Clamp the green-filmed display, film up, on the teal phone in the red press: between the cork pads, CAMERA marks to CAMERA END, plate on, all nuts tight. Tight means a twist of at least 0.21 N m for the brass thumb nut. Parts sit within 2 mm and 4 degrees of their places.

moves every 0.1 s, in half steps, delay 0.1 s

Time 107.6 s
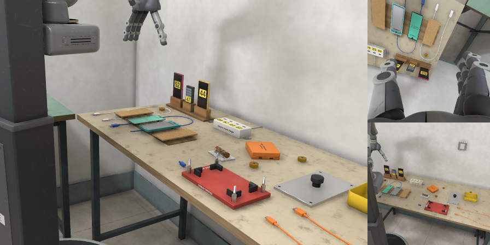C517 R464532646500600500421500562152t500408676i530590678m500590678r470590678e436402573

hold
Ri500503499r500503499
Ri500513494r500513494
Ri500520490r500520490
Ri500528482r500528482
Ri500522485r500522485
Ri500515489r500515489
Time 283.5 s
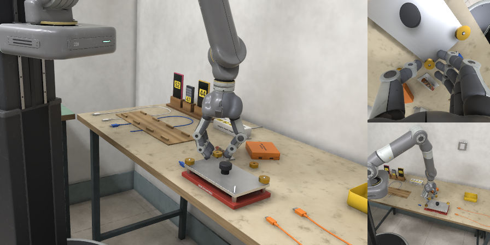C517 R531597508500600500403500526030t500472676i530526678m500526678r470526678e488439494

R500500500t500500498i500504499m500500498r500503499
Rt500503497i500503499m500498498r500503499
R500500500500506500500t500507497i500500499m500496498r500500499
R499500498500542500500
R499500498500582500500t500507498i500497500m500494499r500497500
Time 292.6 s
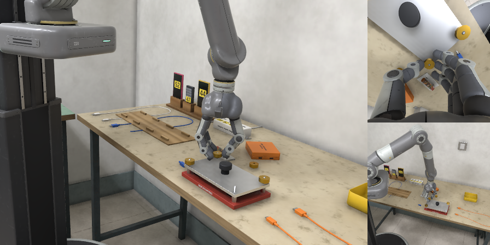C517 R531597508500600500403500526024t500477676i530518678m500524680r470519678e488439493

R499500498500524500500t500506497m500496498r500499499
R499498498500568500500t500507498i500496499m500493499r500496499
R498498499498596501500e508490544
R498500499498606501500
R498500499500606500500m500493498r500498500
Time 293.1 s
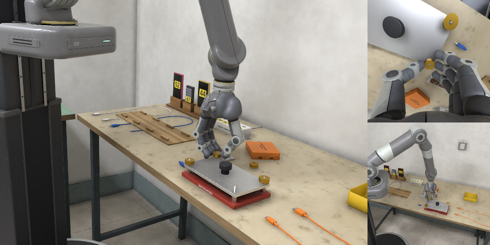C517 R531597507500600500424500565023t500478675i530520677m500524678r470520677e490438498

R498498499500606500500t500507498
R496500501500606500500i500499500m500492498
R496500501500606500500e507496542
R496500501500604500500
R496500501500604500500i500499500r500499500
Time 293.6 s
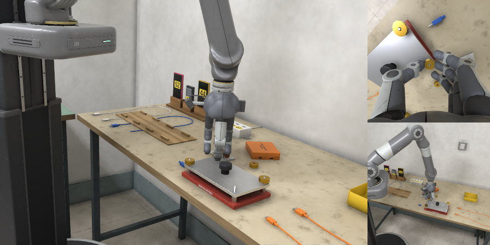C517 R530597507500600500516500599022t500478675i530518676m500524678r470518676e491437508

R499500502501606502500
R499500502501606502500
R499500502500604500500
R499500502500604500500m500491497e504502546
R499500504500604500500
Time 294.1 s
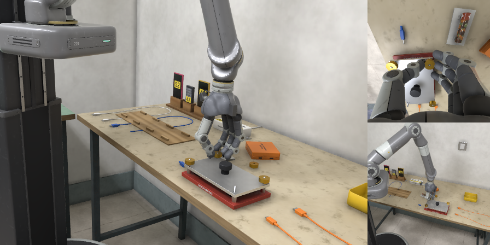C517 R530597507500600500593500538022t500478675i530517676m500524678r470517676e493437518

R499500504500604500500
R501500502500606500500
R501500502500606500500
R501500504500604500500
R501500502500604500500
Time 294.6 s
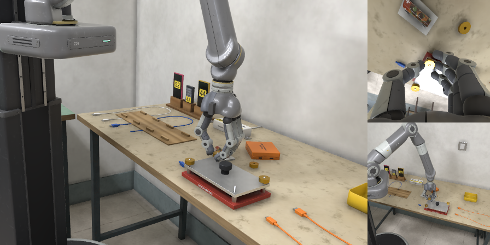C517 R530597508500600500580500441022t500478675i530517676m500524678r470517676e494439531

R502500501500606500500
R502500501498604501500
R502500499498604501500
R502500499500604500500e498528561
R502500499500606500500
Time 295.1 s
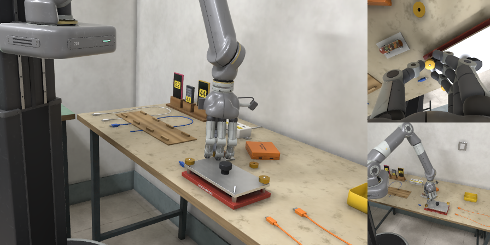C517 R530597508500600500492500400022t500479675i530517676m500524678r470517676e494444546

R502500499500606500500
R501500498500606500500
R499500498500604500500
R499500498500604500500
R499500498500606500500
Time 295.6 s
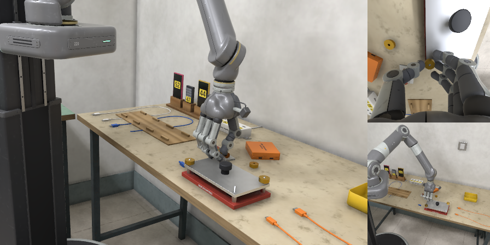C517 R531597508500600500411500455022t500479675i530517676m500524678r470517676e494452560

R499500498500606500500
R498500499500606500500e493538541
R498500499500604500500
R498500499501602502500
R498500499501582502500
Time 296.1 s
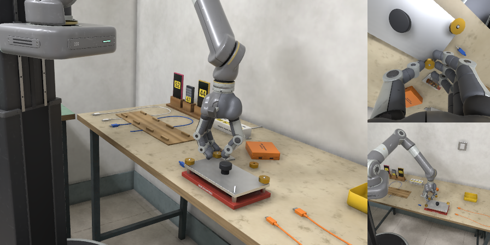C517 R531597508500600500414500552022t500478675i530517676m500524678r470517676e492462570

R498500501500540500500
hold
R498500501500500500500
hold
hold
R500500500500494500500t500503499m500495499
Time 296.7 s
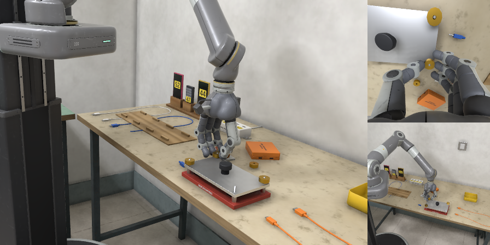C517 R531597507500600500440500580022t500478675i530517676m500524678r470517676e492465573

R500500500500486500500t500501500m500499500
R499500502500468500500t500499500i500501500m500501500r500501500
R499500502500448500500t500497500i500503500m500503500r500503500
R500500500500426500500t500496500i500505500m500504500r500505500
R501500502500408500500t500495500i500508501m500505500r500508501e504476478
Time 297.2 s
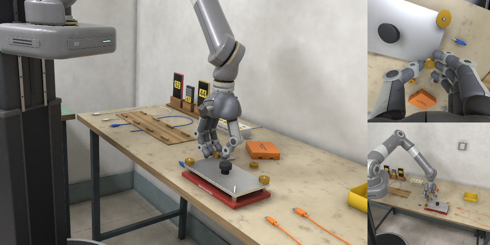C517 R531597508500600500422500563026t500476675i530518676m500525679r470518676e492463571

R501498502500400500500t500494500i500507501m500502500r500507501
R501498502500398500500t500496500i500506501r500506501
R500498500500398500500i500504501r500504501
R500500500500398500500
R499500502500400500500
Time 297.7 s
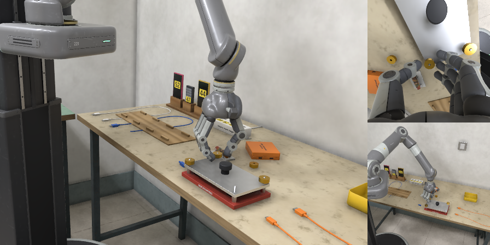C517 R531597508500600500403500474035t500470675i530527677m500529679r470527678e493455563

R498500501500398500500
R498500501500398500500
R498498501500400500500
R498498501500400500500e502476454
R498500499500398500500
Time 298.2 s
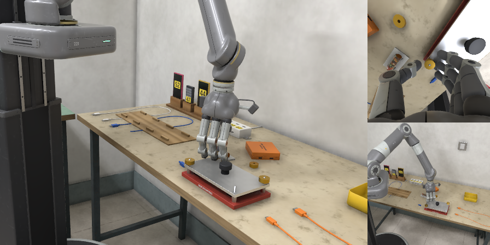C517 R530597508500600500468500405035t500470675i530528678m500529678r470528678e494446550

R498500499500398500500
R498500499502400501500
R498498501502400501500
R498500499500398500500
R499500498500400500500
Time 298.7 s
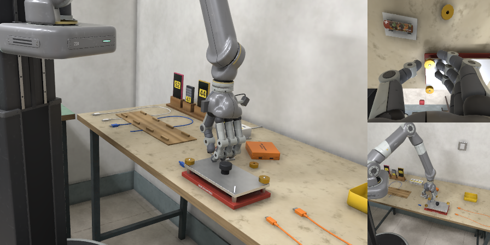C517 R530597508500600500561500421035t500470675i530528678m500529678r470528678e494440536

R499500498500400500500
R499498498500398500500e497492459
R498498499500400500500
R499500498500400500500
R499500498500400500500
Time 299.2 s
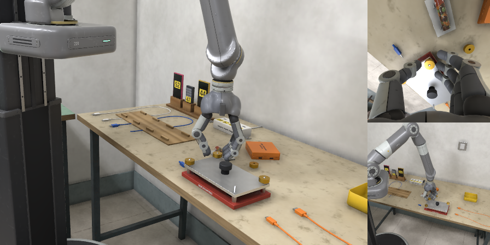C517 R530597508500600500600500507035t500470675i530528678m500529678r470528678e493437523

R501500498500400500500
R499500498501400502500
R501500498501400502500
R502500499500400500500e496502468
R502500499500400500500
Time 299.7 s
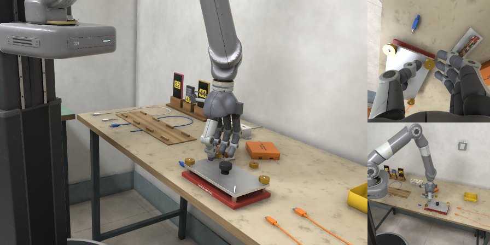C517 R530597507500600500549500587035t500470675i530528678m500529678r470528678e492437512

R500500500500400500500
R502500499500400500500
R502500499500398500500e495504466
R500500500500398500500
R501500502502400499500
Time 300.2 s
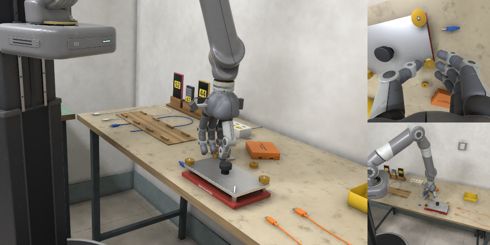C517 R531597507500600500455500589035t500470675i530528678m500529678r470528678e490437503

R502500501502400499500e493506465
R502498499500406500500
R501498502500442500500
hold
hold
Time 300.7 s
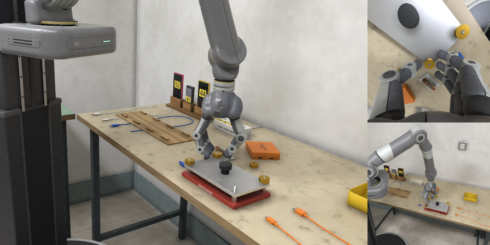C517 R531596508500600500403500526035t500470675i530528678m500529678r470528678e489439494

hold
Rt500503500i500496500m500495499r500496500
Rt500511500i500488500m500487499r500488500
hold
Rt500504500i500501500m500498500r500501500
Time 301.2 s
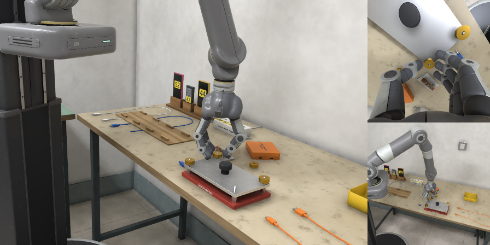C517 R531597508500600500403500526025t500475675i530522678m500523678r470522678e489439494

Rt500499499i500503499m500500499r500503499
Rt500502498i500503499m500498498r500503499
R500502500500508500500t500505497i500498499m500495498r500498499
R499500498500546500500m500496498
R499500498500586500500t500506498i500496499m500494498r500496499
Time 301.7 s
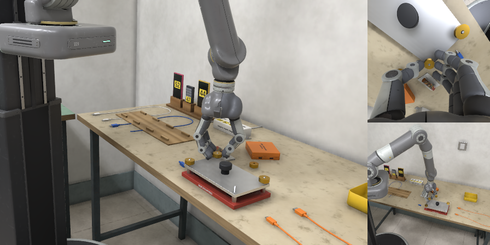C517 R531597508500600500406500533023t500477674i530521677m500524678r470521677e489439494

R498500501500604500500
R498500501500606500500
R498500501500608500500m500493499
R498500501500608500500
R498500501501606502500r500499500
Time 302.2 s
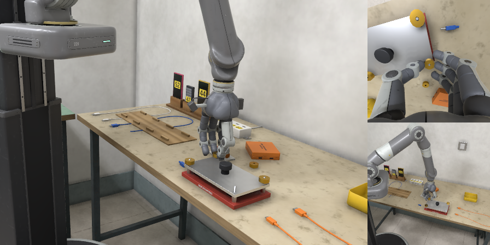C517 R530597507501600500477500597022t500478674i530518676m500524678r470518676e490437503

R498500501501606502500i500499500
R498500501500606500500t500506499e506498546
R496500501498606501500m500493498
R499500502498606501500i500499500r500499500
R499502502500608500500m500492497
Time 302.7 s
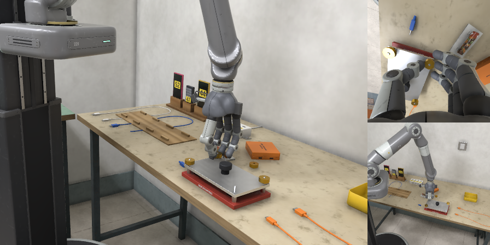C517 R530597507500600500572500570022t500478675i530517676m500524678r470517676e492436515

R499502502500606500500t500506498i500499500m500492498
R499500502500606500500r500499500
R499500502500606500500t500506498i500499500m500491498
R499502502500606500500
R501502502500608500500m500490497
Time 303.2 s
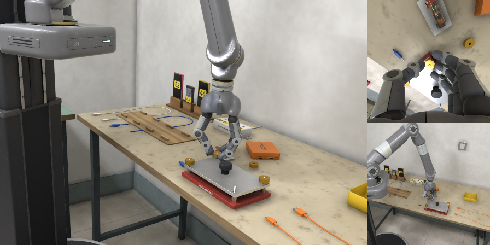C517 R530597508500600500596500474022t500479675i530516676m500524679r470516676e493437526

R501500502500606500500e504514553
R501502502500606500500
R501502502500606500500
R502500501500606500500
R502502499500606500500
